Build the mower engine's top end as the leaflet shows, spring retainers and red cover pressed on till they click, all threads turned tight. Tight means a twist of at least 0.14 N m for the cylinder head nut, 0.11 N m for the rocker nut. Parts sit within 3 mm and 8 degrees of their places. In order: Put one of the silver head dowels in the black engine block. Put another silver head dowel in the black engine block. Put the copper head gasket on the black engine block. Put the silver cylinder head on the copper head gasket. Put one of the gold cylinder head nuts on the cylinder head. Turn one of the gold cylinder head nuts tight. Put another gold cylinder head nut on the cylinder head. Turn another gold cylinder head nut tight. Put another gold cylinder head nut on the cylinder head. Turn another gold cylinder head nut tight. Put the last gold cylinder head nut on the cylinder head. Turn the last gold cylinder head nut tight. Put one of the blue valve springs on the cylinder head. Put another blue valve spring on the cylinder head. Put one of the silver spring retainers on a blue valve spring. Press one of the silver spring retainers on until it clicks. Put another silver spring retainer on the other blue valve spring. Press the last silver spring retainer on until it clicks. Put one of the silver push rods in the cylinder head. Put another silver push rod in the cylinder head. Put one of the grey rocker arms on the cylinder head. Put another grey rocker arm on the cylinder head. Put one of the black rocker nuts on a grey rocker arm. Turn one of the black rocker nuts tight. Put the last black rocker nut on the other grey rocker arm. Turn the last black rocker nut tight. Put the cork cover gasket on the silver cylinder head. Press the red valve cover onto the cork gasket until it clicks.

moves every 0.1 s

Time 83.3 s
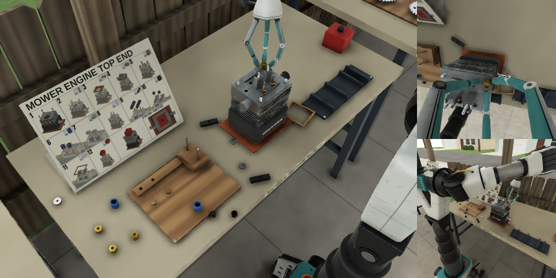C552 R541709484501597476594507533029t500479699i518510700m482510699e625611476

hold
hold
R500499498500478505500
R500499498500456511500
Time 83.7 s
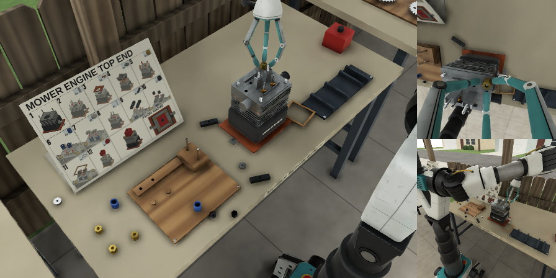C552 R541709483501597476593508536029t500479699i518510700m482510699e625611476

R501499499499438516500e504513503
R500498498499430518500
R500498499499428518500
R500499498500426518500e505513502
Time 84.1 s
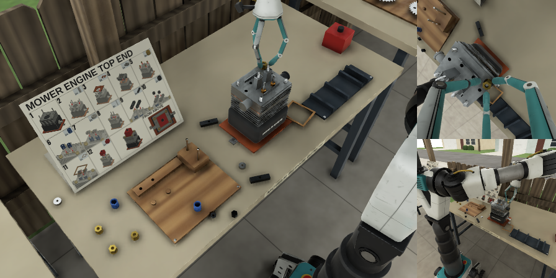C552 R541709483501597475546521586029t500479699i518510700m482510699e626614477

R500499498500426519500
R501499498499426519500e503511502
R501498499499426519500
R500498499499426518500
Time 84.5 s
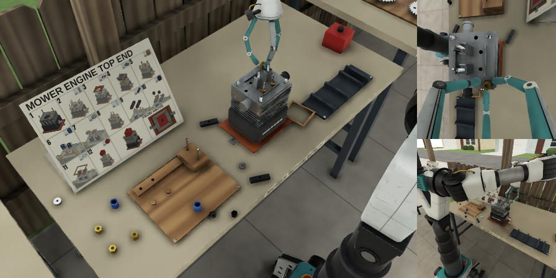C552 R541709483501597476467523592029t500479699i518510700m482510699e627618477

R500499499499426518500e502509501
R500499499500426518500
R500499498499426519500
R500498498499426519500e502509501
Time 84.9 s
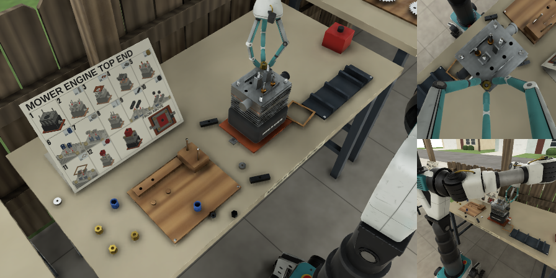C552 R541709484501597476409511539029t500479699i518510700m482510699e628621478

R500499498499426519500
R500498499500426519500
R500499498500426519500e501507501
R500499498500426518500
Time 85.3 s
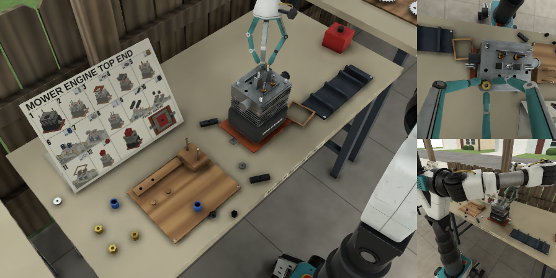C552 R541709483501597476408491463029t500479699i518510700m482510699e629624478

R500499498500426518500
R500499498499426518500
R501499499499426518500e503508500
R501498499499426519500
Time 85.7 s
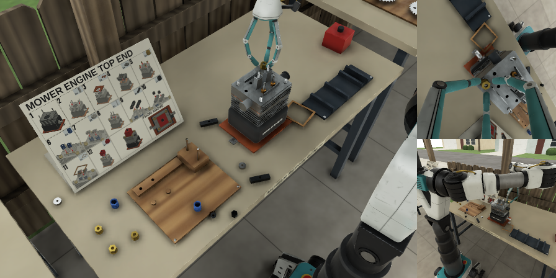C552 R541709483502597475465478409029t500479699i518510700m482510699e629626478

R500498499499426519500
R500499498499426519500e502508500
R500502498500426519500
R500505498500430518500t500502500i497499500m502499500
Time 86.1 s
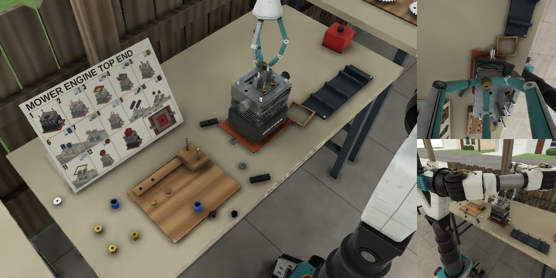C552 R541709483501597475544477413029t500479699i518510700m482510699e629628478

R500505498502448513500t500507500i496498500m507496500e502505501
R500503498504469507500t500504500i496498500m508496500
R500500497t500504500i496497500m504498500
Rt500504500i496497500m499500500
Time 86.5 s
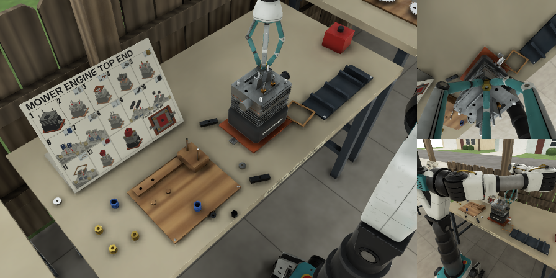C552 R541710483501598478579486441018t500485699i514508699m487507700e629629478

Rt500501500i499499499m502499499
Rt500504498i494497497m507496497
Rt500508497i489494496m513493496
Ri490494496m511494496
R500498499500504500500t500507498i491495497
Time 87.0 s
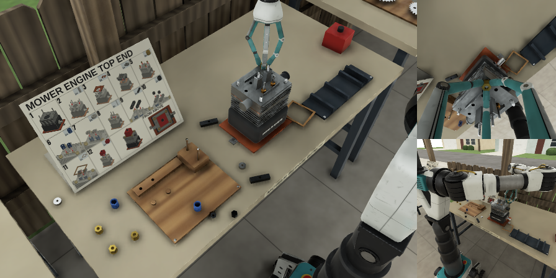C552 R541711483501598479580486442014t500486699i512507699m489506699e630629478

R500498499500523495500
R500498499501545491500
R500498499501564486500e499496499
R500498499501573485500
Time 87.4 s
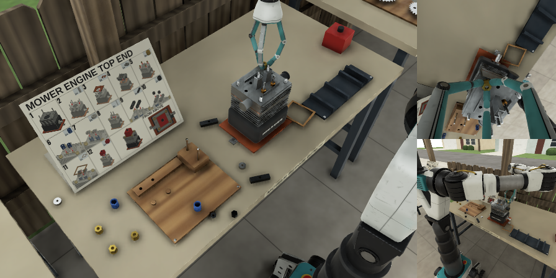C552 R541711483501598479553482417014t500487699i512506699m489507699e630629478

R501498499501576484500
R501499499501577484500i490495496m508492497
R501499498501577483500e499493499
R501499498500577483500
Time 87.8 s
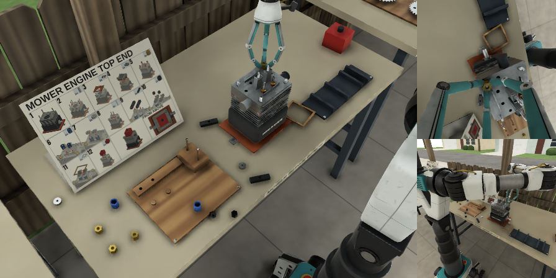C552 R541711483501598480473481406014t500487699i513506699m489507699e630627478

R500498498500577483500t500508497i487494495m510491496
R500498498500577484500t500507498i489495496m509492497e497494500
R500499498501577484500t500506498i490496496m508493497
R500499498501577484500e499491499
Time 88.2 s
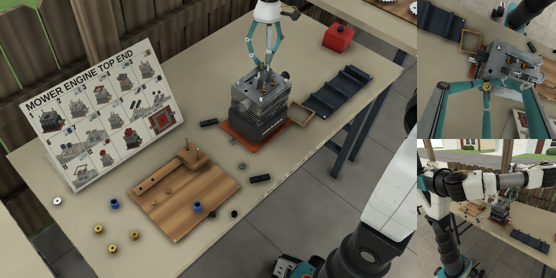C552 R541711483501598479410492456014t500486699i513506699m489507699e629625478

R500499498501577483500
R500498498500578483500
R501499498500578483500e499493499
R501499498500578484500
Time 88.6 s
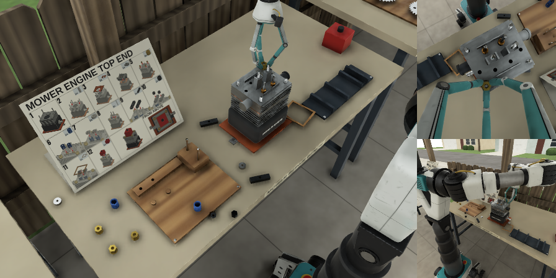C552 R541711484501598479407509536014t500486699i512506699m489506699e629623478

R501499498501577484500
R500499498501577484500t500508497i489496496m509491496e499493499
R500499498501577483500t500510497i487495496m511490496
R500499498500577484500t500509497i489496496m509491496
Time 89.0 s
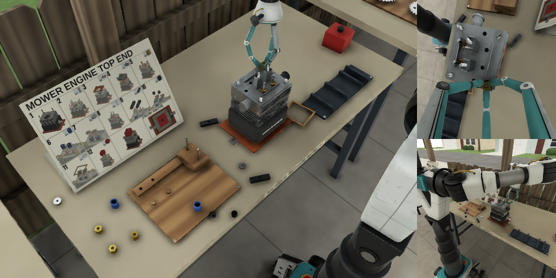C552 R541711484501598480466520592014t500486699i512506698m489506699e628620478

R500499498500578484500t500507498i491497498m508492497e498492499
R500499498501578484500
R500499498501578483500i492497498
R500499498501577483500t500509497i490495497m510492496e496489498
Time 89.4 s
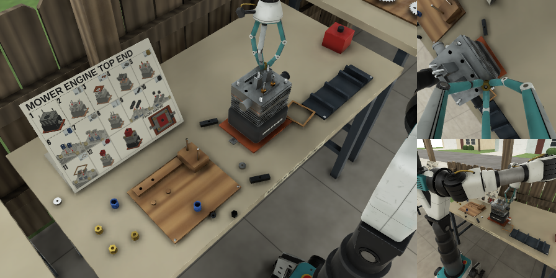C552 R541711483501598479548518586014t500486699i511506698m488506699e628617477

R500499498500577484500t500510496i489494496m513491494
R500498498501573485500t500508498i491495497m510493496
R500498498500554488500t500502499i497498499m503497498
R500498498500532493500t500499500i500501500m499500500
